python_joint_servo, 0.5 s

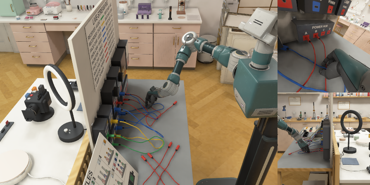R joints 91 61 -127 116 -153 74 -26, 517 -298 15, 37 14 -92, 40 -92 2, 4, tips 15 33 125, 15 61 126, 6 44 75, -10 40 66, -21 39 60. Torso joints 732. Base. Camera 576 896 972, 0 -81 -58, -100 3 -3
arm.servo_j([1.585, 1.063, -2.213, 2.025, -2.667, 1.284, -0.457])
arm.gripper.move(0.004)
arm.move_thumb(0.015, 0.033, 0.125)
arm.move_index(0.015, 0.061, 0.126)
arm.move_middle(0.006, 0.044, 0.075)
arm.move_ring(-0.010, 0.040, 0.066)
arm.move_little(-0.021, 0.039, 0.060)
torso.move(0.732)
base.move(0.000, 0.000, 0.000)

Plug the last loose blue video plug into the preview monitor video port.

arm.servo_j([1.582, 1.060, -2.214, 2.021, -2.668, 1.285, -0.454])
arm.gripper.move(0.000)
arm.move_thumb(0.015, 0.043, 0.125)
arm.move_index(0.017, 0.048, 0.125)
arm.move_middle(0.006, 0.044, 0.074)
arm.move_ring(-0.009, 0.040, 0.066)
arm.move_little(-0.021, 0.039, 0.059)
